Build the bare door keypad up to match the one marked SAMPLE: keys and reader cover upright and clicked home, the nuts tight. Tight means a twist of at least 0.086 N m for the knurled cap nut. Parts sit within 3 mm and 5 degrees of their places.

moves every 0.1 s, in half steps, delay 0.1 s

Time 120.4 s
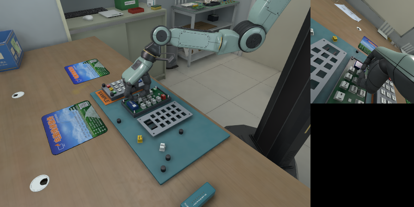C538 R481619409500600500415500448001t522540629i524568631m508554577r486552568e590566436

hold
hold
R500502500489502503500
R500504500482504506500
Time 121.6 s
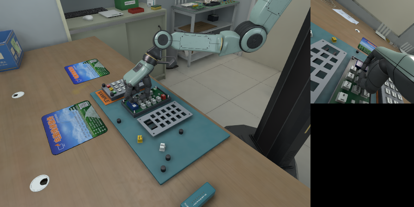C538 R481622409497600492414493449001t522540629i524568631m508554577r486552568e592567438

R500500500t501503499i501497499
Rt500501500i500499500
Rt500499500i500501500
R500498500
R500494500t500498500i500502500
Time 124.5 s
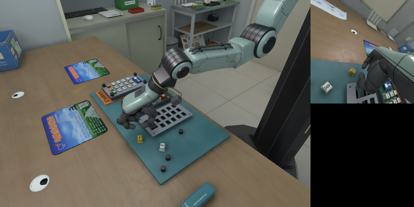C538 R485620366499600500400499495006t522538629i524574631m508552590r487548580e590563417

R502524485
R501522498500500500500
R500514500
R500508500
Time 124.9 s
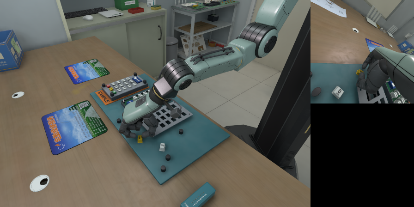C538 R485625362500600500400500500006t522538629i524574631m508552590r487548580e587561413

hold
hold
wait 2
Rt500501500i500497499
Rt500505500i501494500
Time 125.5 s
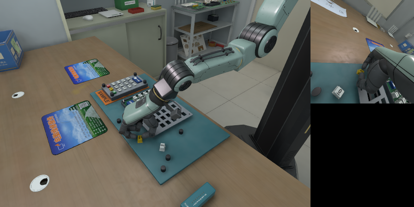C538 R485625362500600500400500499006t522538629i524574631m508552590r487548580e587561413

hold
Ri501495500
Rt500498499i500499499
Rt500501498i500497498m500500499r500500499
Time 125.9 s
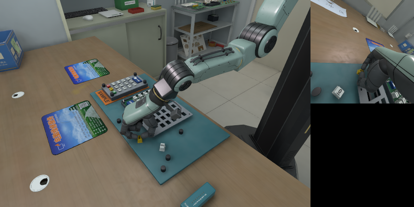C538 R485625362500600500400500499000t522542629i525569632m508552590r487548580e587561413

R502498501t501503498i501496498m500499496r500500496
R502488501
R499476502t501505498m500500496r500500496
R502466508i500496498m500500496r500500496
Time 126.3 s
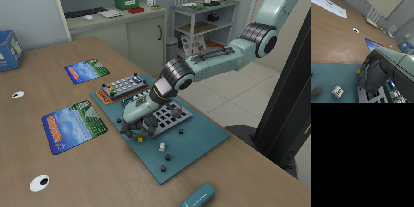C538 R485623362500600500400500499000t522541628i525568631m508551586r487548576e588562413

R504462519500496500500m500500496
R514470553500486500500m500500496r500500497
R522480586500478500500m500500496r500501497
R527492611501474498500
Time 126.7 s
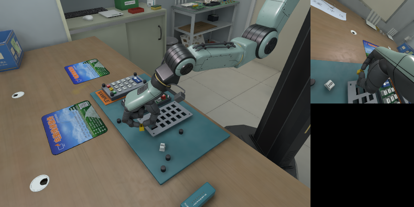C538 R487617370500600500400500492000t522541628i524568631m508552581r487548572e591564417

R529498620501470498500m500501497r499501498
R531502621498470499500
R529502620500470500500m500502498r500501498
R529502620501470498500
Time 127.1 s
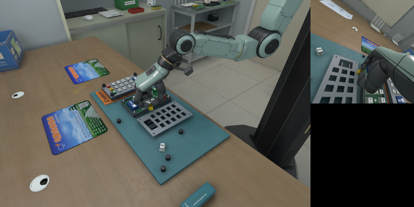C538 R494616396499600500404499470001t522541628i524568631m508553577r486549570e603570431

R529502617501472498500
R524504605501474498500
R522508586501478498500
R512514552501488498500
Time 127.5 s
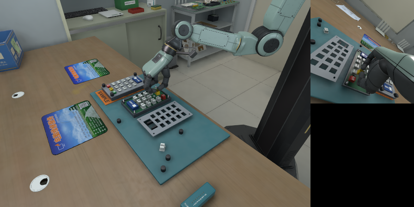C538 R501616420499600500413499451001t522541628i524568631m508554577r487550568e610572439

R504516519
R501512503
R500508500
hold
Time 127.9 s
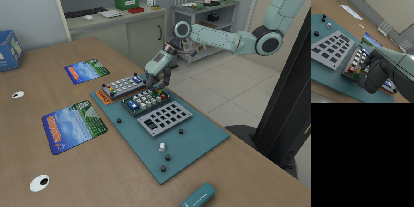C538 R502619425500600500415500448001t522541628i524568631m508554577r487550568e611572441

R500502500
hold
hold
R500504500492500497500
R497508501487500494500
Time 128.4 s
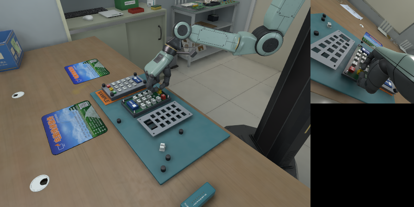C538 R502619424500600499415500448001t522541628i524568631m508554577r487550568e611572441

R497508501490500496500
R500508500497500498500
R502508501
R500508500
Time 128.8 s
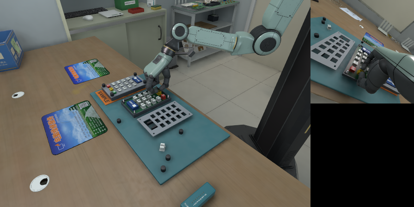C538 R502621424503600494414499448001t522541628i524568631m508554577r487550568e609572441

R500510500
R500510500
R500514500
R501518498
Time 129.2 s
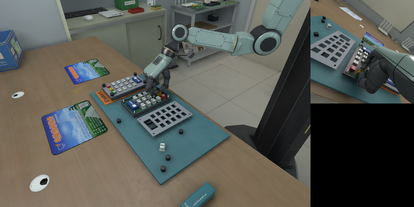C538 R502623424502600494414499448002t522541628i524569631m508554577r487550568e609572441

R501516498
hold
hold
R500508500t500502500i500498499
R500502500t500501500i500500501
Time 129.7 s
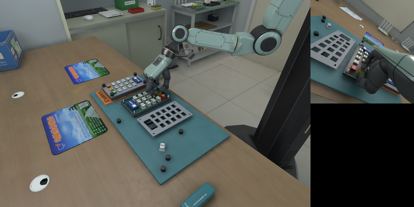C538 R502623424502600494414499448002t523540627i524569630m508554577r487550568e609572441

R500500500t500499500i500501500
R500498500
R500490500t500498500i500502500
R500486500t500498500i500502500m500500501r500500501
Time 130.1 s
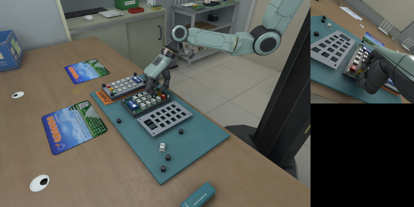C538 R502623424503600494414499448003t523539627i524569630m508554577r487550568e609572441

R501488498t500498501i499504500m500499506r500499505
R501490494500502500500t500500501m500500507r500499506
R502492471500510500500m500500507r500499507
R503496443502518501500i500501500m500500506r500499506
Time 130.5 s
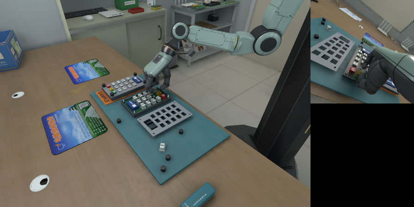C538 R502620423503600494413499450006t522538628i524573631m508553583r487549574e609572441

R506498419503524502500m500498505r500499505
R506500407502530501500m500499504
R507500405502530501500
R506500407502530501500
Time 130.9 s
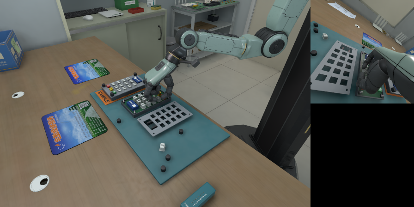C538 R503620405501600495405500468005t522538628i524574631m508552589r487548579e613573437

R505500409502530501500
R506500407502528501500
R506500403502530501500
R506500400503532499500
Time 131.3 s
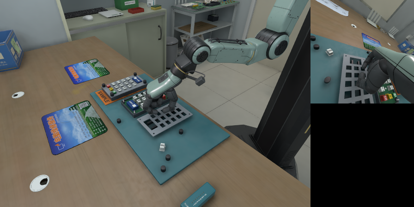C538 R504620384500600497400500490006t522538628i524574631m508552589r487548579e611572432

R504498394503534499500
R505500393503534499500
R505504404501530498500
R505510420500524500500
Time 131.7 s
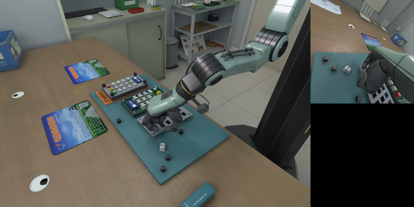C538 R504620361500600500401500516006t522538628i524574631m508552589r487548579e602568418

R502516454500514500500
R501520484500506500500
R500520500
R500514500
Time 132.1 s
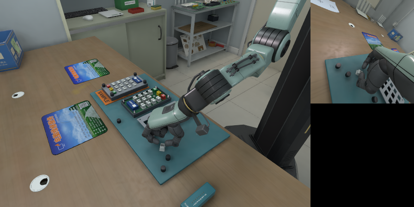C538 R505624353500600500403500526006t523538628i524574631m508552589r487548579e597564409

R500508500
R500502500
hold
hold
hold
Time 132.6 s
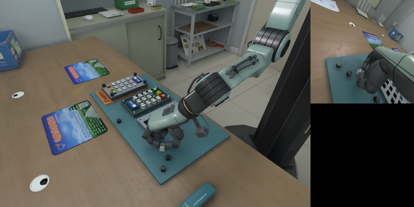C538 R505625353500600500403500525006t523538628i524574631m508552589r487548579e597564409

Rt500501500i500498500
Rt500505500i501495500
hold
Ri501495500
Rt500498500i499500500
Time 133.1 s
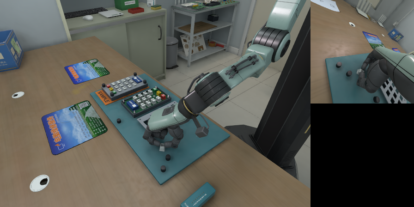C538 R505625353500600500403500525000t523542629i525570631m508552589r487548579e597564409

Rt500500499i500498499m500500499r500500499
Rt500503498i500496498m500500496r500500497
Rt500504498i501495498r500500496
R500498500i501496498m500500496
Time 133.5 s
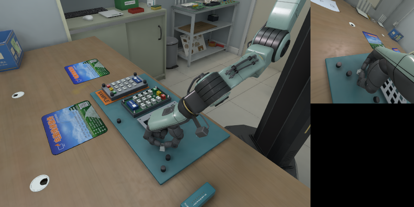C538 R505625353500600500403500525001t522541628i524569631m508552588r487548578e597564409

R500488500m500500496r500500496
R501476503m500500496
R499466509500496500500m500500496r500500497
R496462521500492500500m500500496r500501497
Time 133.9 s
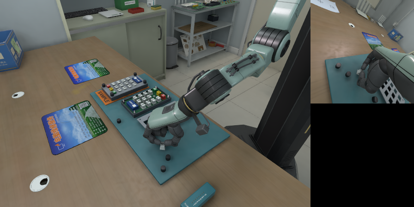C538 R505623353500600500403500525000t522541628i525569631m508552582r487548573e597564409

R493468557501482498500
R487480589501470498500m500501497r500501498
R486492606500464500500r500501498
R485498611500464500500
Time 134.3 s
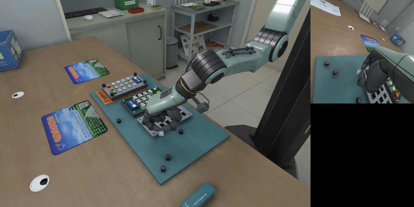C538 R503616365500600500401500511001t522541628i525569631m508553578r487549570e601568418

R486500606500464500500
R487500600500466500500r499502499
R486502598500468500500
R486500598500468500500
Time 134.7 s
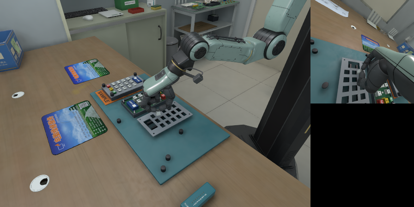C538 R501616388500600500401500484001t522541628i525569631m508553577r487550569e608571431

R487500600500466500500
R486500598502466501500
R487504589502470501500
R489508575500476500500
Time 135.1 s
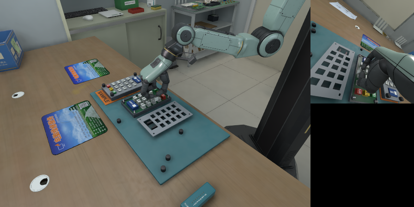C538 R498616410500600500409500459001t522541628i525569631m508553577r486552568e608572437

R495512546501486498500
R499514516503494499500
R499512502
R500508500
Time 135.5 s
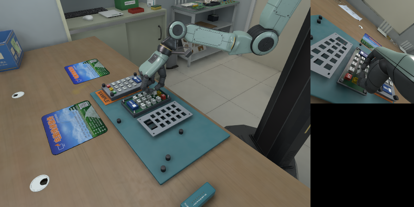C538 R497618421500600500415500448001t522541628i525569631m508553577r486552568e605571440

R500504500
hold
hold
R499504497497504501500
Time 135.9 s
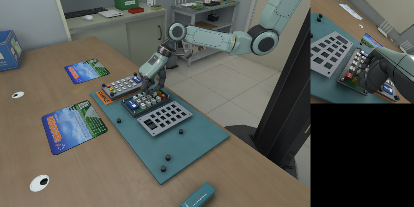C538 R497619421500600501415500448001t522541628i525569631m508553577r486552568e605571440

R499508497494506501500
R501508498
R501506498497502501500
R500506500
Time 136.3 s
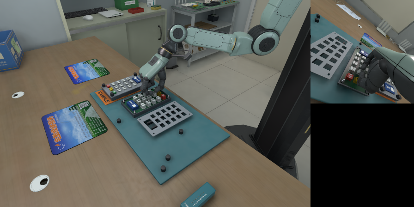C538 R496621421499600498413498450001t522541628i525569631m508553577r486552568e606571440

hold
R500504500
hold
hold
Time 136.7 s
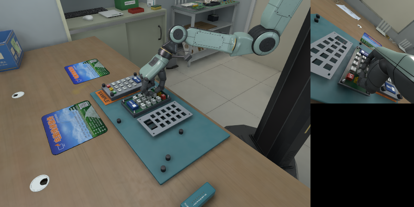C538 R496621420499600497413498451001t522541628i525569631m508553577r486552568e607572440

hold
R500498500t501503499i500497499
Rt500501500i500499500
R500498500t500499500i500501500
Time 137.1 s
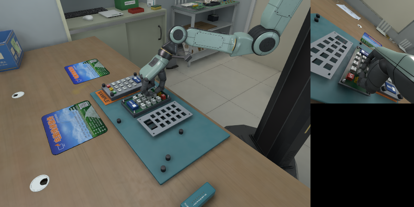C538 R497621420499600497413498451001t522541628i525569631m508553577r486552568e607572440

R500498500
R500496500t500498500i500502500
R498494499t500496500i499505500m500499505r500498504
R485494490497500508500t500493500i499508500m500499508r500499506
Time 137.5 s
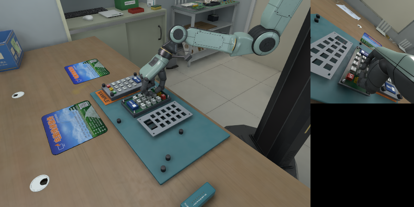C538 R497621420499600497413498451002t522540628i525570631m508553577r486552568e607572440

R473496483495500516500t500491502i498510500m500499509r500499506
R481504488497500512500t500495501i499507500m499500507r501499506
R493512496t500498500r501498505
R500516500m500500503r500499504
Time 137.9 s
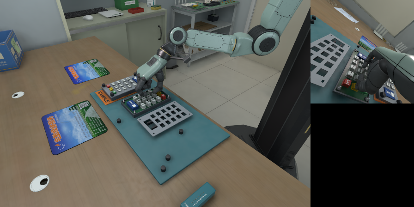C538 R492620418492600496413491451015t522532630i523580631m508552587r486550575e607572440

R502516501
Rr500500501
R499506497
R498496499t500498502
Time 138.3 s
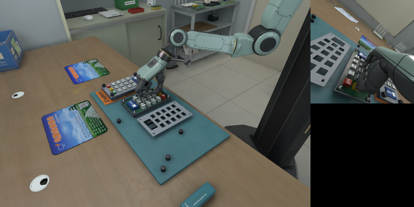C538 R492622418491600495413490451015t522533627i523581631m508552590r486549579e607572440

R500488500499498502500
R503482495499494502500t501499501
R506480490500484500500
R513478475501460498500t500501500
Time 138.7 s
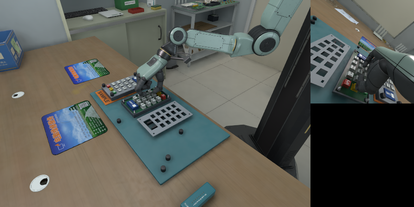C538 R492619418491599495414490449017t522531629i523581631m508552590r487549579e607572440

R520480461502438497500
R523488451503422495500
R528496444505412496500
R532498437504402498500
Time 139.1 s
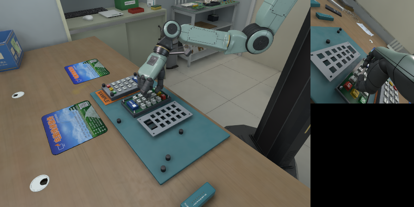C538 R497616410495600494443492418016t522532629i523581631m508552590r487549579e598569440

R536498435505398496500
R535498432505394496500
R534498434504398498500
R527498449503420499500
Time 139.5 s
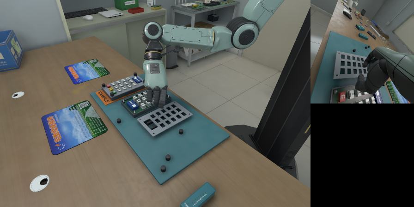C538 R504616396499600497517497401016t522532629i523581631m508552590r487549579e580561435

R519498465503444499500
R512498481501470498500
hold
hold
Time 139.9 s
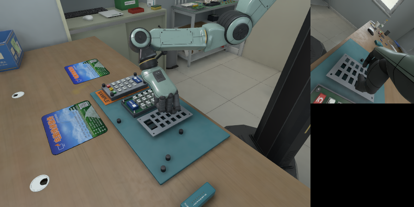C538 R508616387500600499558499419016t522532629i523581631m508552590r487549579e570555428

hold
Rt500499501i500501502m500500501
Rt501493509i500510512m499502513
Rt501479518i502526519m498514538
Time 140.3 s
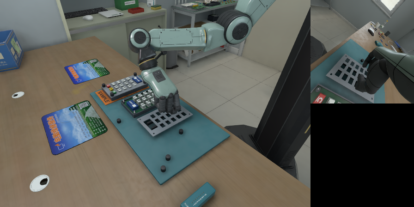C538 R509616387501600498558498419017t522531630i523582632m508552591r487549579e570554427

Rt499466518i503537515m499549555
Rt499467509i506531505m501563544
Rt497476500i507516499m502551519
Rt498489498m501527502
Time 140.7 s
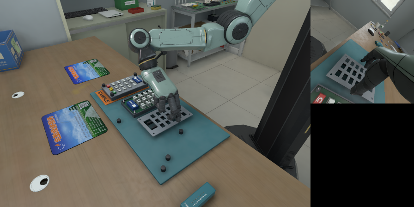C538 R509616387501600498558498419100t522495649i527623650m507605650r487549579e570554427

Rm501514500
Rm500508500
Rt500502500i500498500m500501500
R501504498t500503501m500497500
